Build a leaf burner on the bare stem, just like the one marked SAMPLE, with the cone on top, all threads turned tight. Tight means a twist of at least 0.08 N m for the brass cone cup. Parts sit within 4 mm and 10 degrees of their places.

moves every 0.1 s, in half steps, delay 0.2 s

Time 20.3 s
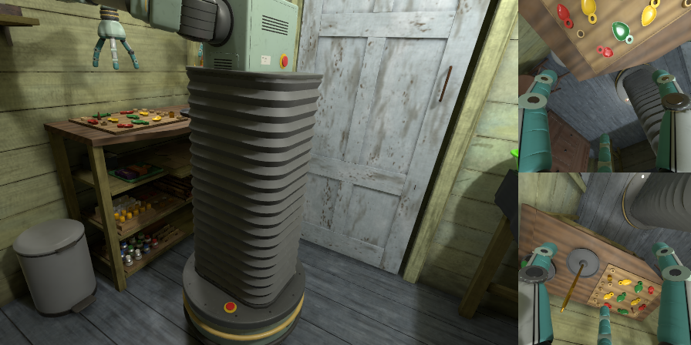C523 R449498606500600500442500418142t500418647i571541647m429541647e514459625 L364513527500600500557500582142t500582647i571459647m429459647e369460457

R502498497 L502498497
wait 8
R502496494 Lt500499500i499501500m501501500
R509492475 Lt500491500i492505500m508505500
R517488449 Lt500488500i490506500m510506500
R529482419 Lt500489500i490505500m510505500
R538478394 Lt500492500i491505500m509505500
R545476372 Lt500494500i490505500m510505500
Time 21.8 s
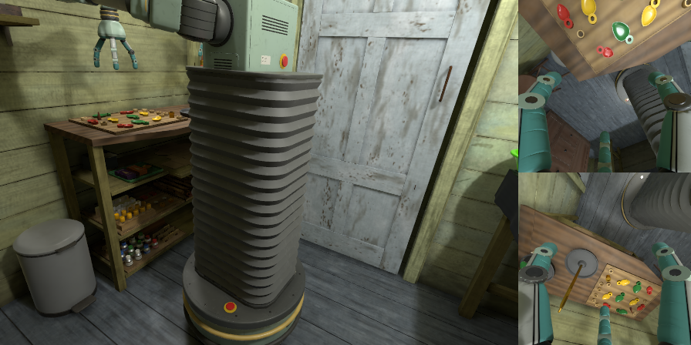C523 R450497603500600500442500418142t500418647i571541647m429541647e513459625 L364513527500600500557500582132t500574647i564463647m436463647e369460457

R550474358 Lt500495500i490506500m510506500
R551472352 Lt500495500i491506500m509506500
R550472354 Lt500493500i490506500m510506500
R548476369 Lt500492500i490506500m510506500
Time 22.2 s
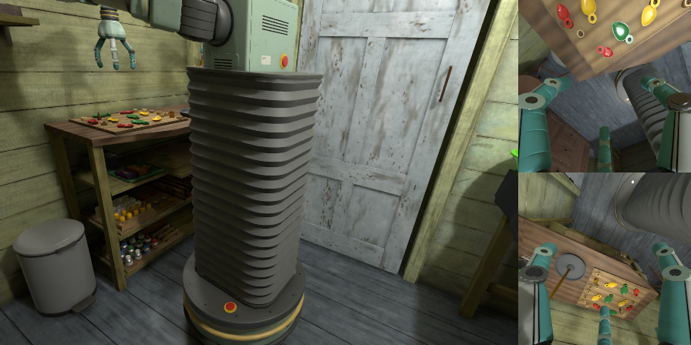C523 R457493581500600501442500418142t500418647i571541647m429541647e507458624 L364513527500600500557500582108t500565647i553469647m447469647e369460457

R541480386 L501498498t500492500i490506499m510506499
R532482411 Lt500492500i490506494m510506494
R524486434 Lt500492500i489506490m511506490
R515492462 Lt500491499i489506487m511506487
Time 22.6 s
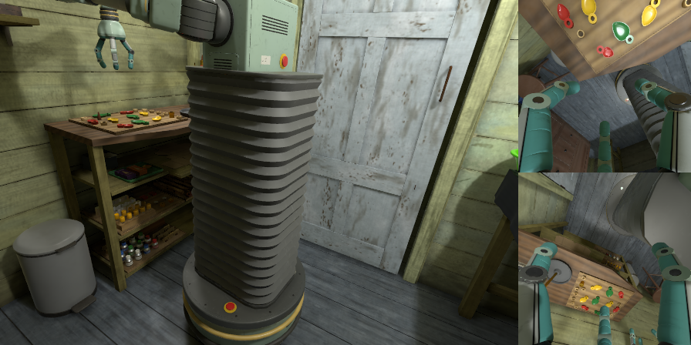C523 R465489559499600501442500418142t500418647i571541647m429541647e486456617 L364513527500600500557500582088t500557647i543476647m457476647e369460457

Lt500489495i490505491m510505491
Lt500488491i491505495m509505495
Lt500488489i491505499m509505499
Lt500487490i489506499m511506499
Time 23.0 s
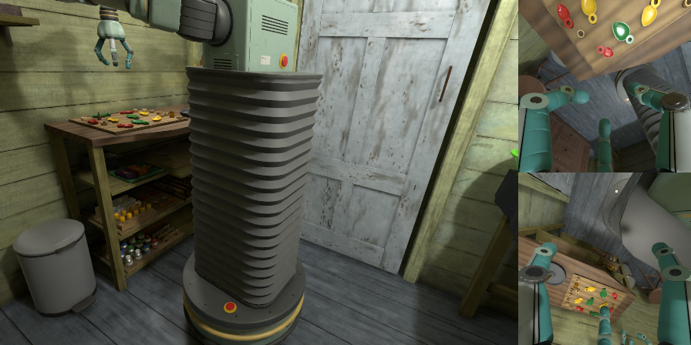C523 R468487548500600500442500418142t500418647i571541647m429541647e476454612 L364513527500600500557500582059t500547646i528484635m472484635e369460457

Lt500490494i489506500m511506500
Lt500493498i495503500m505503500
R503496495 L502496497t500495500i496503500m504503500
R504494493 L504494498t500496500i497502500m503502500
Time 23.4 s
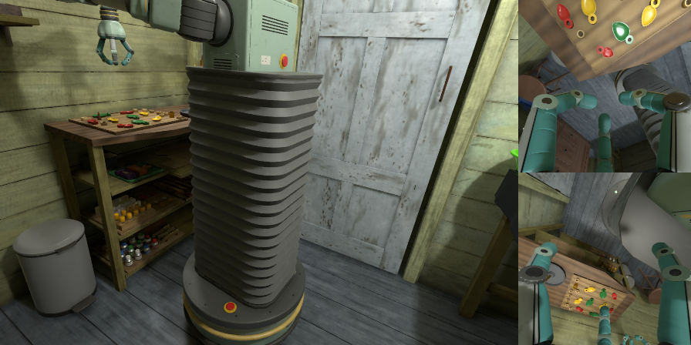C523 R468488548500600500442500418142t500418647i571541647m429541647e476455612 L364513527500600500557500582028t500529633i516490633m484490633e369460457

L504494498t500494500
L504496498t500493500
Lt500494500
Lt500494500
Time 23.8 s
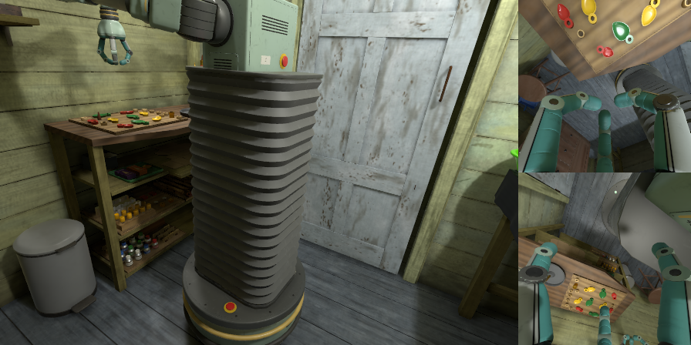C523 R468487548500600500442500418142t500418647i571541647m429541647e475454611 L364513527500600500557500582017t500523633i512493633m488493633e369460457

Lt500494500
Lt500497498i496502497m504502497 B500500498
Lt500498500i500500499m500500499 B501500492
Lt500499500i501500500m499500500 B502499483
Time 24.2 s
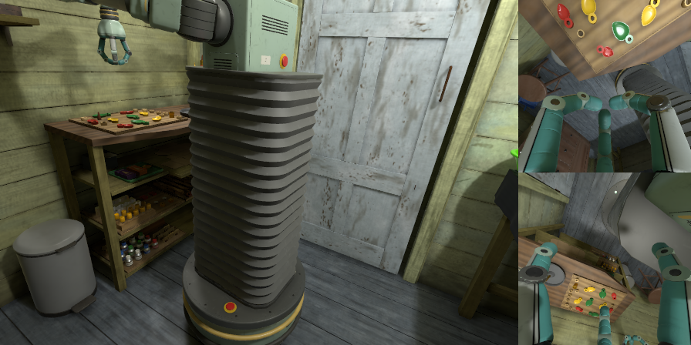C523 R468487548500600500442500418142t500418647i571541647m429541647e475454611 L364513527500600500557500582010t500515633i511494633m489494633e369460457

Li502499501m498499501 B503499474
B504499465
B504498456
B505498448
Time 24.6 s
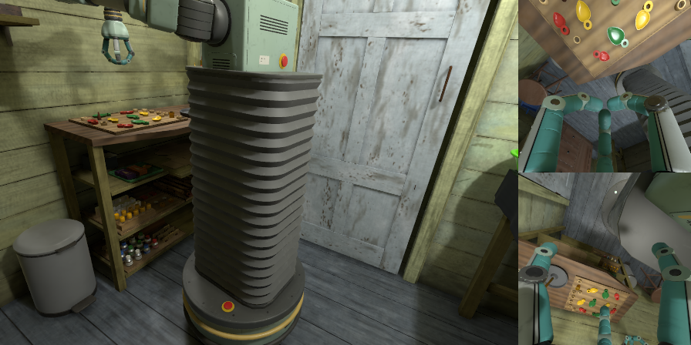C523 R470487549500600500440500420142t500418647i571541647m429541647e481454613 L365513531500600500560500580008t500513633i510494632m490494632e367460463

B506498441
B507497434
B507497429
B508497425
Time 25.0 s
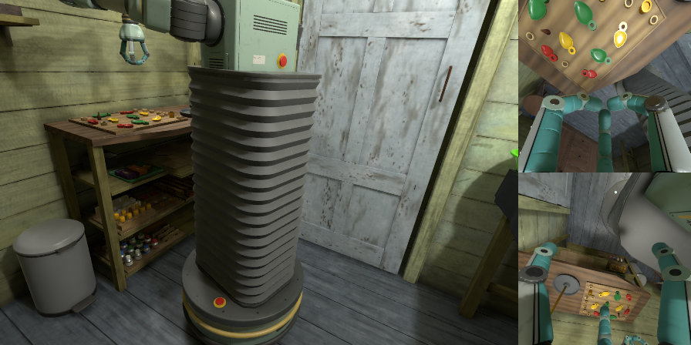C523 R480487555500600500427500431142t500418647i571541647m429541647e499454616 L373513555500600500573500569009t500512633i511494632m489494632e364460485

B508497422
R504498498 B508497420
B508497419
B509496419
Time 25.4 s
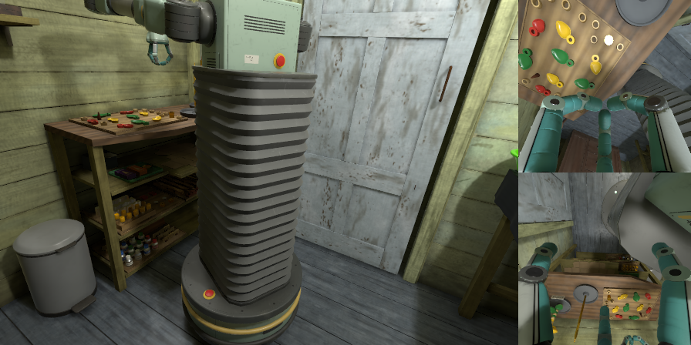C523 R494487560500600500414500449142t500418647i571541647m429541647e526454615 L390513584500600500586500551009t500512633i511494632m489494632e365460518

B509496420
B508497422
B507497426
B507497431
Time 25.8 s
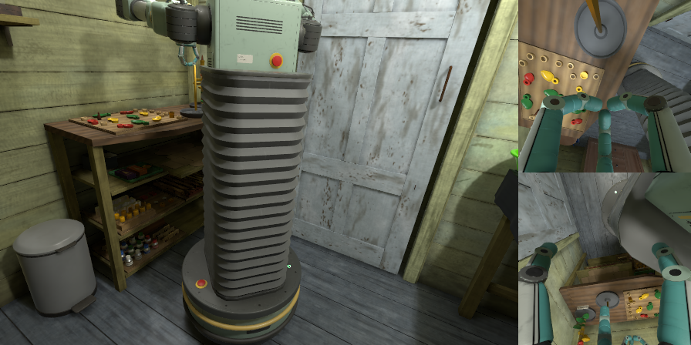C523 R510487562500600500404500472142t500418647i571541647m429541647e555454608 L415513610500600500596500528009t500512633i511494632m489494632e375460553

B507498436
B506498442
B505498450
B504498459
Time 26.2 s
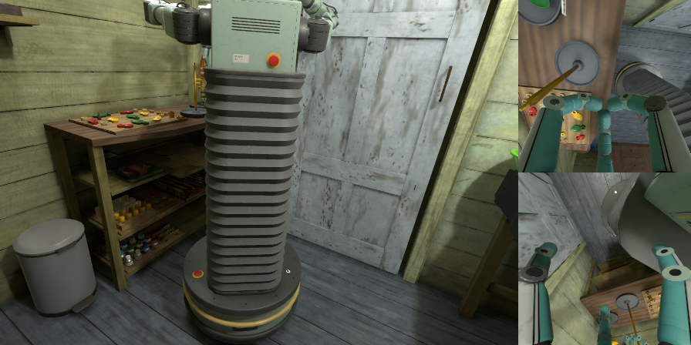C523 R523487561500600500400500490142t500418647i571541647m429541647e578454596 L439513626500600499600500510009t500512633i511494632m489494632e391460580

B503499467
B503499476
B502500485
hold
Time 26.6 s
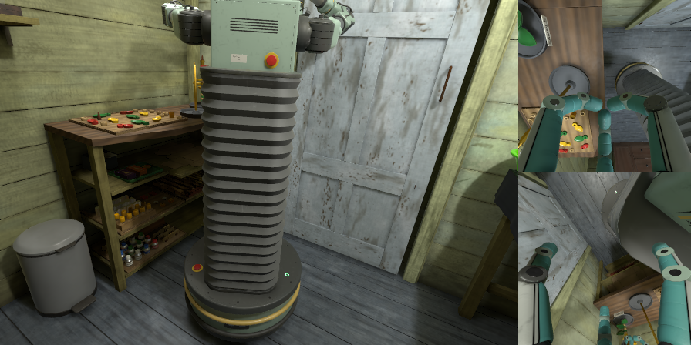C523 R533487558500600500400500505142t500418647i571541647m429541647e591454586 L459513635500600500600500496009t500512633i511494632m489494632e403460595

hold
hold
hold
hold
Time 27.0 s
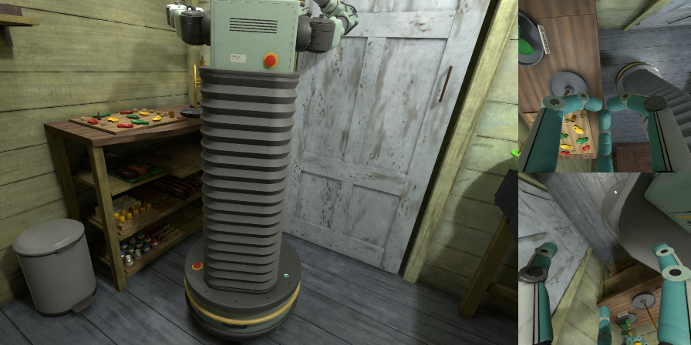C523 R535487557500600500400500508142t500418647i571541647m429541647e593454584 L464513637500600500600500492009t500512633i511494632m489494632e405460598

Li498501501m502501501
Li506497507m494497507
Li509494508m491494508
Li511494507m489494507
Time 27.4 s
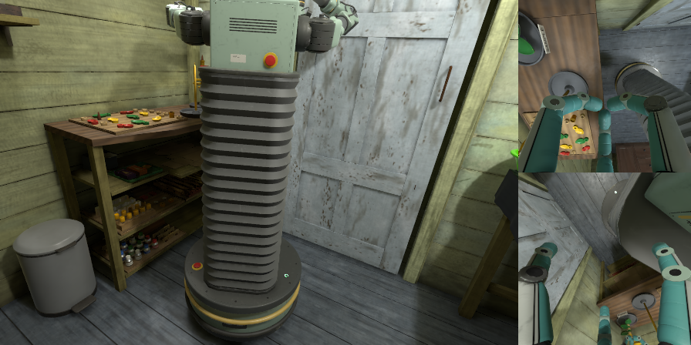C523 R535487557500600500400500508142t500418647i571541647m429541647e593454584 L464513637500600500600500492009t500512633i511494632m489494632e405460597

Li510494506m490494506
Li508496506m492496506
Li506496505m494496505
Li504498503m496498503
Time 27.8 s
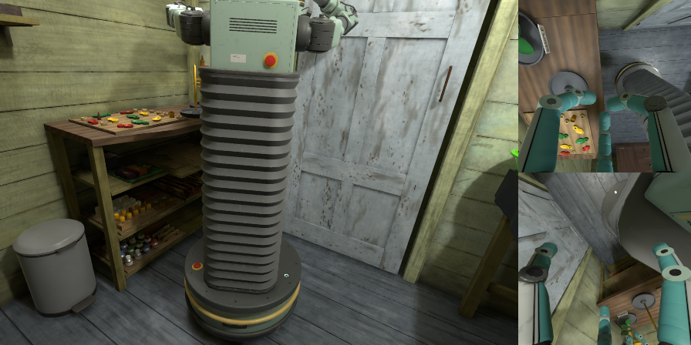C523 R535487557500600500400500508142t500418647i571541647m429541647e593454584 L463513637500600500600500492022t500512633i520489640m480489640e405460597

hold
hold
hold
hold
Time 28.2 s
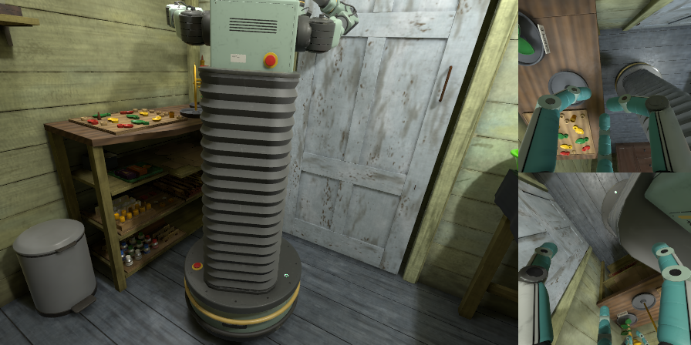C523 R535487557500600500400500508142t500418647i571541647m429541647e593454584 L464513637500600500600500492033t500512633i527484646m473484646e405460597

hold
L482504484
L461512468
L436522451501498503500
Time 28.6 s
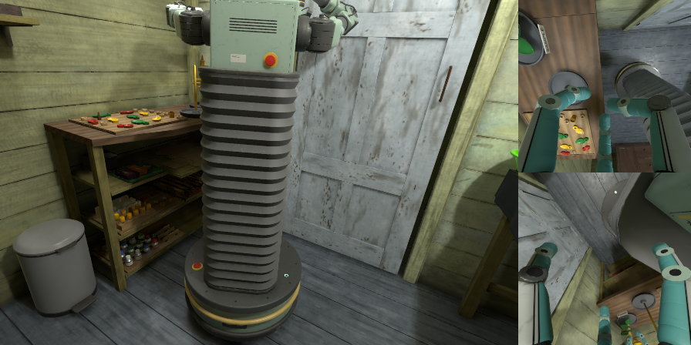C523 R535487557500600500400500508142t500418647i571541647m429541647e593454584 L464513637500600500600500492034t500512633i527485646m473485646e405460597

L419530438
L402536427500494507500
L392542417501492510500
L386544411498490513500
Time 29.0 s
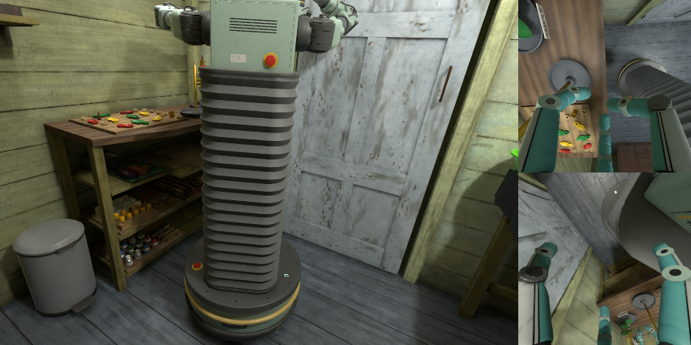C523 R535487557500600500400500508142t500418647i571541647m429541647e593454584 L451518628498600500600502493034t500512633i527485646m473485646e394462592

L384546410497490515500
L384544410499488516500
L384544410499488516500
L384544410499488516500
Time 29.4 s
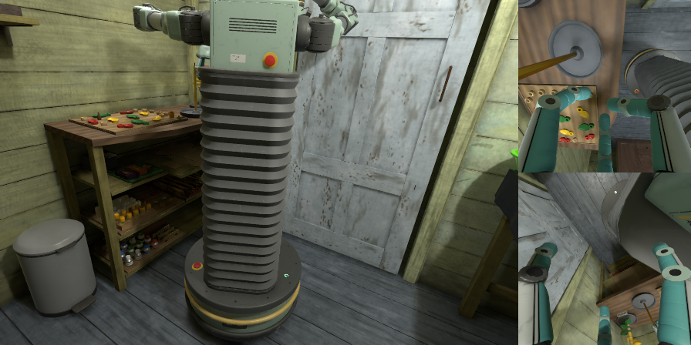C523 R534487557500600500400500508142t500418647i571541647m429541647e593454584 L429526612490600500600510499034t500512633i527485646m473485646e377467579

L384544410499488516500
L386544411498488518500
L386544411498488518500
L386544411498488518500
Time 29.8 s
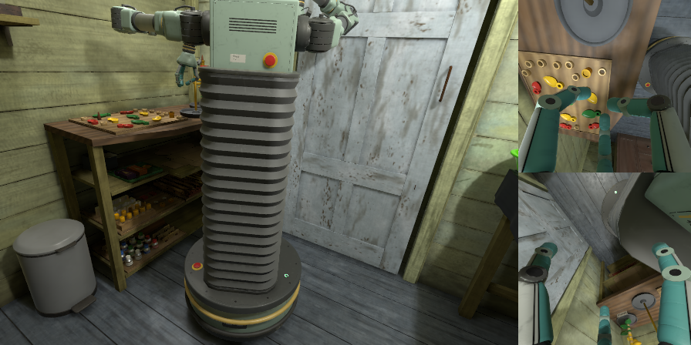C523 R534487557500600500400500508142t500418647i571541647m429541647e593454584 L407535596481598499598519507034t500512633i527485646m473485646e362471560

L386544411498488518500
L384544410496488517500
L384544410496490517500
L384544410496490517500
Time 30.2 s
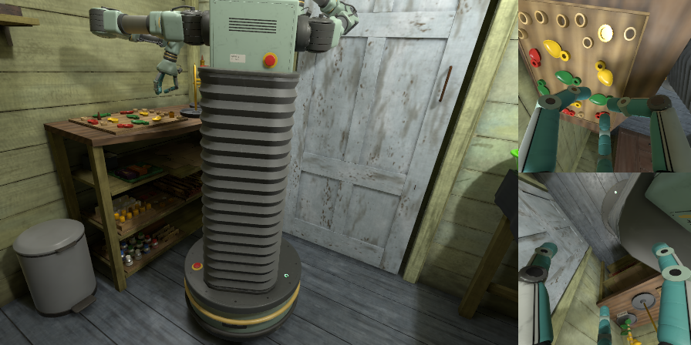C523 R534487557500600500400500508142t500418647i571541647m429541647e593454584 L388543582472596496595529513034t500512633i527485646m473485646e353477537

L386544411496488517500
L385546413497488515500
L385544413498490513500e510486404
L392540417498494511500e512478412
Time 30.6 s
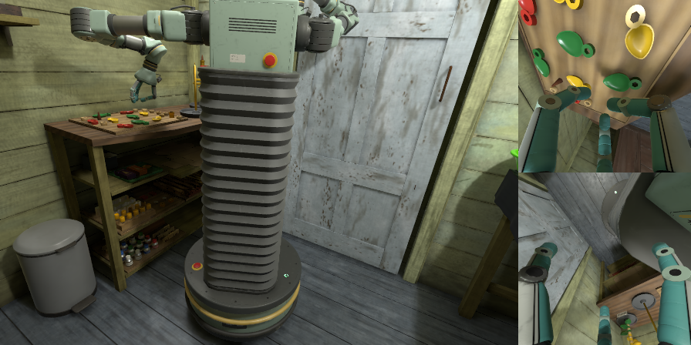C523 R534487557500600500400500508142t500418647i571541647m429541647e593454584 L366552566463593492591538519034t500512633i527485646m473485646e351481513

L402536424499496509500e510472433
L417530436e513478451
L436522448501498503500e510488459
L463512469
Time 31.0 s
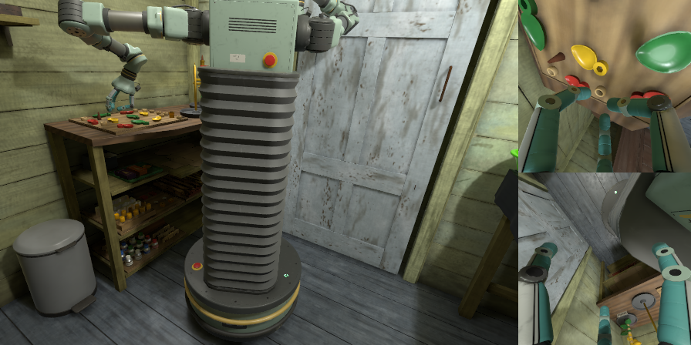C523 R534487557500600500400500508142t500418647i571541647m429541647e593454584 L343561549457589488586545523034t500512633i527485646m473485646e353478496

hold
L498498496
hold
hold
